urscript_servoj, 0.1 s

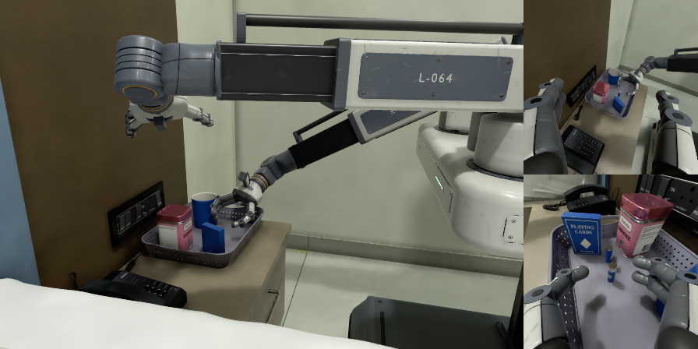R joints 19 60 195 70 -72 -33, 652 -141 66, 39 81 -43, 92 -38 12, 58, tips 0 -39 138, 12 37 139, -12 37 139. L joints 19 92 127 63 -89 6, 648 140 386, 32 -84 -45, -92 -38 6, 126, tips 0 75 145, 12 -74 147, -12 -74 147. Torso joints 370. Camera 280 801 507, 25 -92 -29, -96 -27 0
servoj([0.3237, 1.0494, 0.195, 1.2280, -1.2530, -0.5700]) # right
rq_move(137) # right
set_thumb([0.000, -0.039, 0.138]) # right
set_index([0.012, 0.037, 0.139]) # right
set_middle([-0.012, 0.037, 0.139]) # right
servoj([0.3245, 1.6002, 0.127, 1.1083, -1.5467, 0.1080]) # left
rq_move(0) # left
set_thumb([0.000, 0.075, 0.145]) # left
set_index([0.012, -0.074, 0.147]) # left
set_middle([-0.012, -0.074, 0.147]) # left
set_torso([0.370])

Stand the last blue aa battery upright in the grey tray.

servoj([0.3332, 1.0893, 0.107, 1.2323, -1.0566, -0.5688]) # right
rq_move(130) # right
set_thumb([0.000, -0.040, 0.140]) # right
set_index([0.012, 0.039, 0.140]) # right
set_middle([-0.012, 0.039, 0.140]) # right
